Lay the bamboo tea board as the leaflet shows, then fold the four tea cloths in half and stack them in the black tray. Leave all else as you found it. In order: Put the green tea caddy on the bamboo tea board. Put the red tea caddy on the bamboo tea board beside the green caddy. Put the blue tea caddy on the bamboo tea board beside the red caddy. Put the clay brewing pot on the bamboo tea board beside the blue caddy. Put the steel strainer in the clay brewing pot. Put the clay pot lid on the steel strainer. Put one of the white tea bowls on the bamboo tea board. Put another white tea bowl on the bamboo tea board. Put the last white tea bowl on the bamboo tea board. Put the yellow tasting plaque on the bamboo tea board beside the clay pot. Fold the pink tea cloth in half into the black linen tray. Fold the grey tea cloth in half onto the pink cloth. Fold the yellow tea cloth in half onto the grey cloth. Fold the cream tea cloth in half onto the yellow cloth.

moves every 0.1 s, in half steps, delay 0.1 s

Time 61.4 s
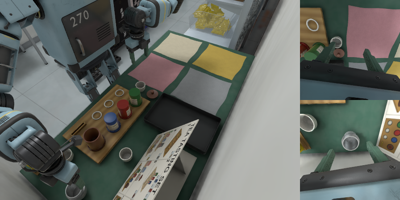C552 R429653289496600493593501462085e368609336 L481644432500600500573500568075e526599494

R495528489
R494532487
R496534486
R497536490
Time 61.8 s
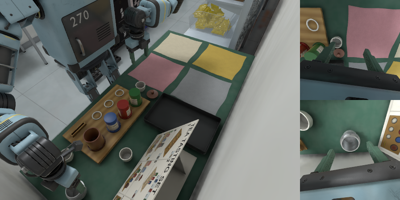C552 R428658286496600492593500462085e368611336 L481644432500600500573500568075e526599494

R497534494
R498532496
R498526498
R498522498
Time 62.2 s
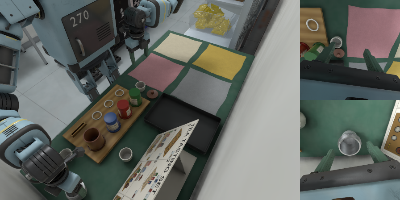C552 R427665284496600492593500462085e369613337 L481644432500600500573500568075e526599494

R500516500
R500510500
hold
hold
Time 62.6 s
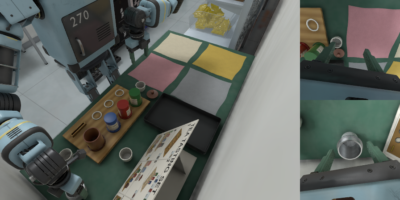C552 R427669284496600492593500462085e370614338 L481644432500600500573500568075e526599494

hold
R500500500500500500497
hold
R500500500500500500497
hold
